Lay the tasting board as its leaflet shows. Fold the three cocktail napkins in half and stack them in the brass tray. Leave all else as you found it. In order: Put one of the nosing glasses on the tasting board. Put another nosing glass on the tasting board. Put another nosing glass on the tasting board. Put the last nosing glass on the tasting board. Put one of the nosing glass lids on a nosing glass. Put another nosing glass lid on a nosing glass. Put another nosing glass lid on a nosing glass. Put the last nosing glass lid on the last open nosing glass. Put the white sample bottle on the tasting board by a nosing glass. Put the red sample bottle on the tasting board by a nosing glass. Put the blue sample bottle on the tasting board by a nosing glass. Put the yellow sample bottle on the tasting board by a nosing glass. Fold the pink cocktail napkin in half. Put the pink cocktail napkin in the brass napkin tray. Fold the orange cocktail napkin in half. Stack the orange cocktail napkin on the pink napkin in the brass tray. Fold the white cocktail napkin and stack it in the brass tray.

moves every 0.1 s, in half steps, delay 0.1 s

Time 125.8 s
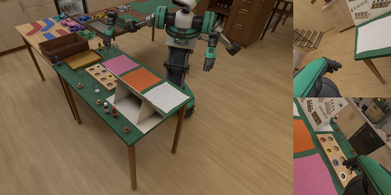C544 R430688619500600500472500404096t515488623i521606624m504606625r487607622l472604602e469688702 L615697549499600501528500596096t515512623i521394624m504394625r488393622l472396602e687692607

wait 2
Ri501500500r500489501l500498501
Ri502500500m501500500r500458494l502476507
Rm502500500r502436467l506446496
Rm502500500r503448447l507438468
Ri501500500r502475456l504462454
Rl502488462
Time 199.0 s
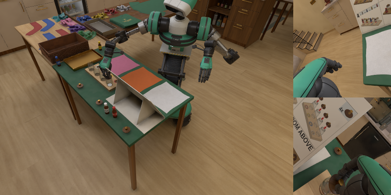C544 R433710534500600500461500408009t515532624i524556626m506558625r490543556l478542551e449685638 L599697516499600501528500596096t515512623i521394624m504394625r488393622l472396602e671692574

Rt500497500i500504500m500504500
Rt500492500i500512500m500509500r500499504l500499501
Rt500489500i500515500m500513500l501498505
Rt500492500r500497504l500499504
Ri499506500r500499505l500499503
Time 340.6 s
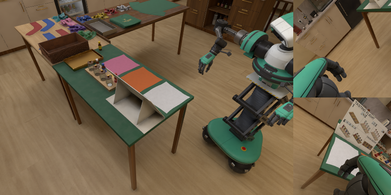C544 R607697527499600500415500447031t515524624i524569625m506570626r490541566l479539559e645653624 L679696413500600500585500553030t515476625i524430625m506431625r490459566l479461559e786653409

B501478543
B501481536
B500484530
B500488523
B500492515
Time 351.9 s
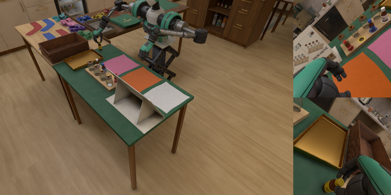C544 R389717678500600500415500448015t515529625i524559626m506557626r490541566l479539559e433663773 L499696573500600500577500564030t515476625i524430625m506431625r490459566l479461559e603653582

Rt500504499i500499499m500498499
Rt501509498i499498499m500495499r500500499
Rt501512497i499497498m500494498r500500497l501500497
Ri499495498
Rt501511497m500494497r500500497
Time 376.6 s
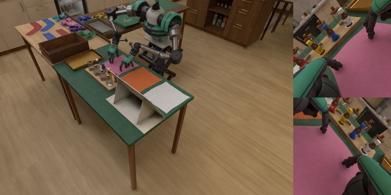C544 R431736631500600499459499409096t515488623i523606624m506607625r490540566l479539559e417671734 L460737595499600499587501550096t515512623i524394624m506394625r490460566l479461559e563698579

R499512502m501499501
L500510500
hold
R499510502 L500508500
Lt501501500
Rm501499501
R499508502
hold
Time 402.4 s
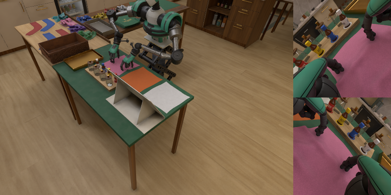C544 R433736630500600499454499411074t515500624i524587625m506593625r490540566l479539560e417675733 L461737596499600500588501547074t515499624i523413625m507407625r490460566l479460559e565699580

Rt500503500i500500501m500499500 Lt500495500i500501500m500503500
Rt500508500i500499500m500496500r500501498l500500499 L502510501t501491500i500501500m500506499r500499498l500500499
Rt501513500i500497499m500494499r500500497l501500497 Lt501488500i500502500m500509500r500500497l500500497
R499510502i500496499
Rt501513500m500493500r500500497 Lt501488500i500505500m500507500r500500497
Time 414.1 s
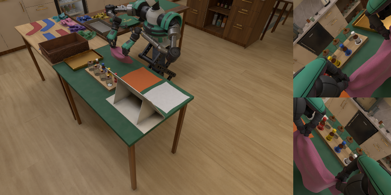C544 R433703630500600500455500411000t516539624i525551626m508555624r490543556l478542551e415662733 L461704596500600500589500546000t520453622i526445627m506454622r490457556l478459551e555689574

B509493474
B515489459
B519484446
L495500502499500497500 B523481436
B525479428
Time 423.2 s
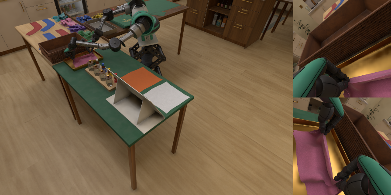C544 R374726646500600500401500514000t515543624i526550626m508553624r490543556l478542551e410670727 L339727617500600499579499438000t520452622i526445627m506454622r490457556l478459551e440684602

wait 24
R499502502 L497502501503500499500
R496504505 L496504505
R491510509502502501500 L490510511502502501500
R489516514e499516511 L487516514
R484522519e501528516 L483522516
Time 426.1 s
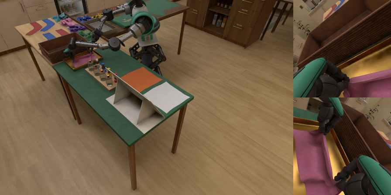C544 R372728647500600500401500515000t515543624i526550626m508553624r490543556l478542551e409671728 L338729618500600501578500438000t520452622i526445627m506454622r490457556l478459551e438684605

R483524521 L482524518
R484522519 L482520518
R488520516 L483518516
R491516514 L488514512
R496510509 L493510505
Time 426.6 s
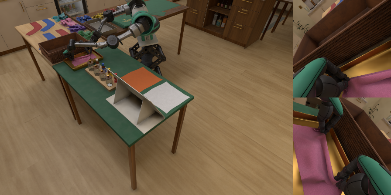C544 R368733652500600500401500515000t515543623i526551626m508553624r490543556l478542551e409675732 L334734623500600500578500437000t520452622i526445627m506455621r490457556l478459551e434682612

R498506504 L497506501
hold
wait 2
R498500499 L498500499
hold
hold
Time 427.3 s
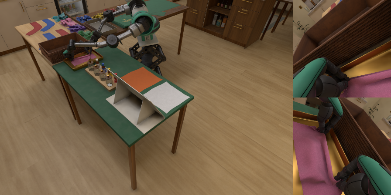C544 R368733652500600500401500515000t515543623i526551626m508554624r490543556l478542551e409675732 L333734623500600500578500437000t520452622i526445627m506455621r490457556l478459551e433682612

L500502500
hold
R500500500 L500500500
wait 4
Rt503523489i494487494m498492495r500499502l500499501 Lt499481490i494518493m499502498r500500502l500500501
Rt501502497i497501498m498503499r500497504l500499503 Lt497502499i497502498m500489502r501503503l501501503
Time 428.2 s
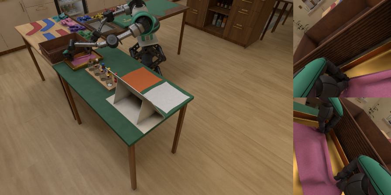C544 R368733652500600500401500515000t515543623i526551626m508554624r490543556l478542551e409675732 L333734623500600500578500438000t520452622i526445627m506455621r490457556l478459551e433682612

Rt500486501i499513500m499512501r500498508l501497506 Lt495519502i498491499m501480504r500502506l501502507
Rt500482501i498516499m499513501r500499505l501498505 Lt495523502i497487499m501478504l500501504
Rt500480502i499516499m500512502r500500503l500499503 Lt494525502i498487498m501480503r500500503l500501503
Rt500491501i499507500m500505501r500500502l500500502 Lt498510501i498494499m500493501r500500502l500500502
Rt500498500m500501500 Lt500502501m500498501r500500502
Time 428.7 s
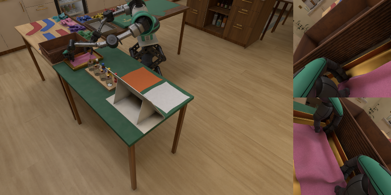C544 R368733652500600501401500515029t515524624i524569625m506569625r490540563l478539557e409675732 L333735623500600500578500438030t514476624i524431625m506433624r490460562l478461557e433682612

Rt500502500i500498501m500499500r500500502l500500502 Lt501497500i500502500m500499501r500500502
Rr500500502 Lr500500502l501500502
Ri500499500l500500502 Lr500500502
hold
hold
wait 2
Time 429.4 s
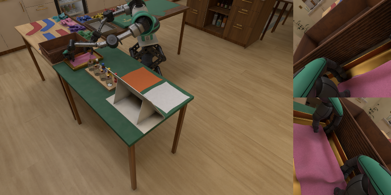C544 R368733652500600500401500515026t515526624i524567626m506568625r490540566l478539560e409675732 L333735623500600500578500438025t515473624i524432625m506433625r490460566l479461560e433682612

Lm500498500
hold
Lm500497501
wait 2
R499500502 L499498502
R498500504497500501500 L497496501
R496492505497498501500 L495488502500498500500
R491484505 L491480505
R486478506 L489476508
R485476508 L489476510
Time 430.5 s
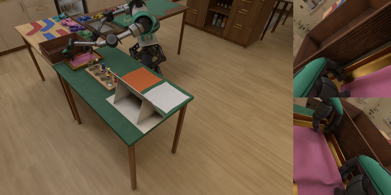C544 R366731653499600499401500514026t515526624i524567626m506568625r490540566l478539560e409674733 L332731624500600501579500438026t515473624i524432625m506431626r490460566l479461560e432680613

R490470506 L492472507m500501499
R498466504 L498468504m500502499
R503466499 L504464500
R505466498 L505466498m500501500
R506466496 L506468496
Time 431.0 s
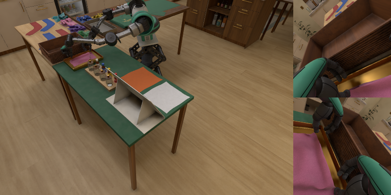C544 R365723653500600499401500514026t515526624i524567626m506568625r490540566l478539560e408671734 L331723624500600500579500438026t515473624i524432625m506432625r490460566l479461560e432677612

R508468497 L509468495
R512470493500498500500 L511468490
R516470490 L513472486
R514474489e499482493 L512474488
R513478491501498498500 L514480489
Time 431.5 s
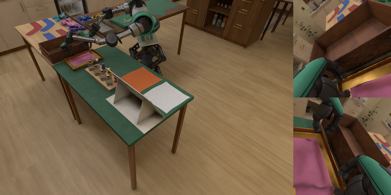C544 R368715651499600499401499513026t515526624i524567626m506568625r490540566l478539560e407668734 L334715622500600500579500438026t515473624i524432625m506433625r490460566l479461560e434677608

R510486494 L510484494
R507492495 L505490494
R504496497
hold
hold
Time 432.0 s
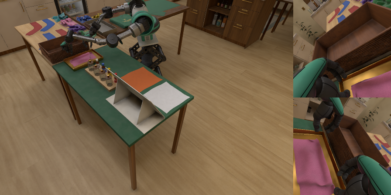C544 R370713650500600500401500513026t515526624i524567626m506568625r490540566l478539560e407667733 L335714621500600501579500438025t515473624i524433625m506433625r490460566l479461560e435677606

R503502499t500504500i500494500m500495500 L503502499498500499500t500496500i500505500m500505500
R505506498 L504506497
R510512494499502502500t500504500i500494500m500495500 L506512492i500505500m500505500
R514518494499504502500t500504500i500494500m500494500 L506518487t500497500i500505500m500505500
R517526493500506500500t500504500i500494500m500495500 L508526484t500497500i500505500m500505500
R517530493t500504500i500494500m500494500 L508532484i500505500m500505500
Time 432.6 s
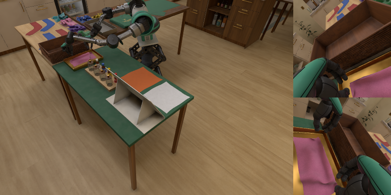C544 R372717649500600499401500515011t515532624i524558626m506559626r490540566l478539560e408669731 L336718619500600500579500438013t515468624i524440625m506440625r490460566l479461560e436679605

R516532494500506500500t500504500i500494500m500494500 L505534485t500497500i500505500m500505500
R515534496500506500500t500504500i500494500m500494500 L503534488t500497500i500505500m500505500
R511534501500506500500t500504500m500494499 L501534494t500497500i500505500m500505500
R507536503500506500500t500505500 L499536497t500497501i500505500m500505500
R502536505500508500500t500505500m500498500 L497538501t499496501
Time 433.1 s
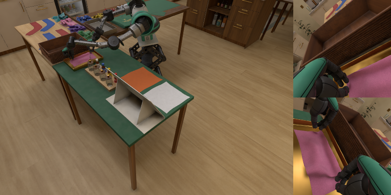C544 R375727649500600499402500520000t515539624i524551626m506551625r490540566l478539560e410673729 L337728616500600500579500438000t516464625i524448626m506449626r490460566l479461560e437682605

R498534508t499505500 L496536505t499496500
R493528514500504500500t500503499i499498499m500498500l501500499e499506506 L489528513t500494500
R486520520t500506498i499497499m500497499r500500498l501500498 L484518519t500495498i499502499m500502499
R480510524t500505498r500500497l501500497 L480508524t501491497i498505498m500504498r500500498l500500498
R482506523t500503499i500498499m500499499 L481504522t501486494i498508497m499508496r500500497l500500497
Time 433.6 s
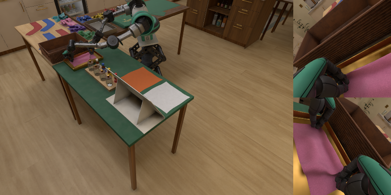C544 R373732652500600500403500523000t515541624i524550626m507550626r490540564l479539558e409676731 L334733619501600500579499438000t515459624i524450625m506450625r490460565l479461559e434682611

R488502516t500506498i499493498m499496498r500501498l500501498 L485500517
R491500509t501511496i498491497m499494497r500500497l500501498 L491500509i498508497r500500497l501500497
R496498505t501514494i497491496m499493496l500500498 L496500503m500506497r500500497
Rr500500497l500500498 Ll501499498
Rr500500497l500501498 Lr500500497l500500498
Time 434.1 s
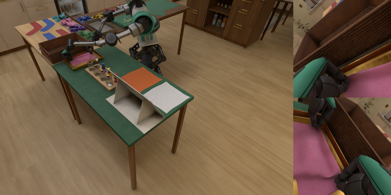C544 R370733655500600499403500523000t514541624i523546624m506548624r490540561l479540555e409676734 L332734622500600500579499438000t515457623i524451625m506452624r490460561l479460555e431679615

Rl500501498 Ll500500498
Rt503514495r500501497l500501498 Lr500499497l500500498
Rl500501498 Ll500499498
Rl500501498 Lr500499498
Rr499501499 Lr500499498l500499499
Ll500499499
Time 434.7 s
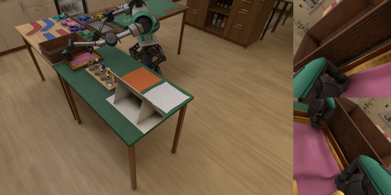C544 R370733655500600499403500523000t514541624i523545624m506548624r490543556l478542551e409676734 L332734621500600500579499438000t515457624i524451625m506453624r490457556l478458551e431679614

Rr499501499 Lr499499499
Rr500501499 Lr499498499
hold
Lr500499500
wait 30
R500502500
L500500500
R502504501 L500502500
L500502500
R500504500 L500502500
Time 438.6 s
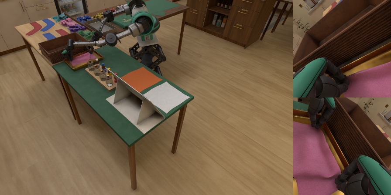C544 R371733655500600499403500523000t514541624i523545624m506548624r490543556l478542551e409676734 L332734621500600500579499438000t516457624i524451625m506453624r490457556l478458551e431679615

R500504500 L500502500
L502502501
R502504501 L502502501
R504504502 L502504496
R507504503 L503502495
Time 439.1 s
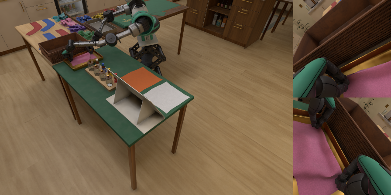C544 R370734655500600499403500523000t514541624i523545624m506548624r490543556l478542551e409676734 L332735621500600499579499438000t516457624i524451625m506453624r490457556l478458551e431679615

R507504503 L503502495
R506504505 L503502495
R506504505 L503502495
R508504506 L503504495
R506504505 L503502495
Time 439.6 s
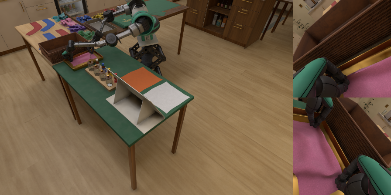C544 R372734656499600499403500523000t514541624i523545624m506548624r490543556l478542551e409677735 L332735620500600500579500438000t516457623i524451625m506453624r490457556l478458551e432680614

R506504505 L503502495
R506504505 L503504493
R506504505
hold
L501504498
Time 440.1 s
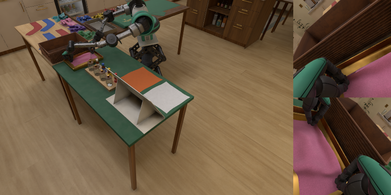C544 R373734657499600499403500523000t514541624i523545624m506548624r490543556l478542551e409677736 L333735619500600500579500438000t516457623i524451625m506453624r490457556l478458551e432680613

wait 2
R500504500
R501504498 L500502496
R502504496 L496502494
R503504495 L495504493
R503502495 L495502493
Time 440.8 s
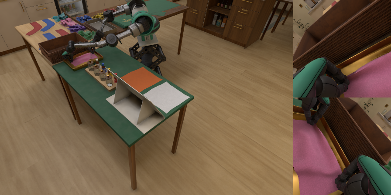C544 R374734656500600499403500523000t514541624i523545624m506548624r490543556l478542551e409677736 L333735618500600500579500438000t516457623i524451625m506453624r490457556l478458551e431679614

R503504495 L496502494
L495504493
R502504496 L495502493
R502504496 L495502493
R503504495 L498502495
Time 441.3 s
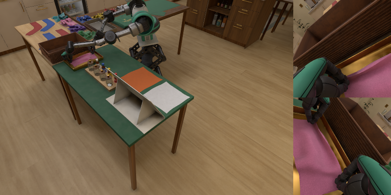C544 R374734655500600499403500523000t514541624i523545624m506548624r490543556l478542551e409677735 L332735617500600500579499438000t516457623i524451625m506453624r490457556l478458551e428674618

L499502497500502500500
hold
hold
hold
R501500498503500499500 L498498499
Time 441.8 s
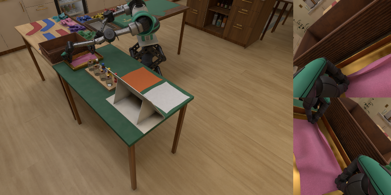C544 R374734655500600499403500523000t514541624i523545624m506548624r490543556l478542551e409677734 L332735616500600500578500438000t516457623i524451625m506453624r490457556l478458551e428672619

R501494498 L500492500500498500500e508518484
R501482498 L501478503e523536462
R502470496500498500500 L506468505500498500500e529536454
R503462495500496500500 L513460511500496500500e527530458
R503454495500494500500 L516454512
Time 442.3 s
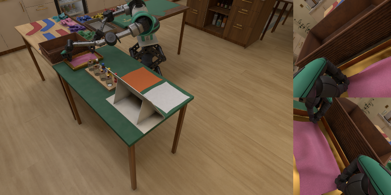C544 R375729654500600500402500522000t514541624i523545624m506548624r490543556l478542551e409675734 L332730617500600500579500439000t516457623i524451625m506453624r490457556l478458551e432679611

R503454495500490500500 L519452511500494500500
R505454494500488500500t502513496i499499499m500496498 L520454510500494500500i498505498m499503498
R506454492500488500500 L523456507500492500500
R508454493500486500500t502509497i499500500m500498499r500501499 L522456504500492500500t501488496
R510458494500486500500t501502499i501503501m500501500r500500501l500500501 L521460501501494498500t501492497i498504498m500502498r500499499l500499499
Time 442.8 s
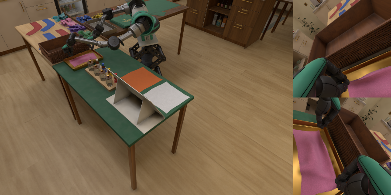C544 R376717652500600501401500512000t514541624i523547624m506549625r490543556l478542551e407670735 L337718619500600499583500444000t515456623i524451625m506452624r490457556l478458551e439682603

R510464494500486500500r500499504l501499503 L519466502501494498500t500499500i499501499m501500500r500500499
R509476495500490500500t501503499l501498504 L514474502t500500499m500499500r500501501l501501501
R506486496500494500500r500499503 L509486500500496500500r500502503l501502503
R503494499 L504494500t500499499i500502500r500501504
Lr500501503l500501502
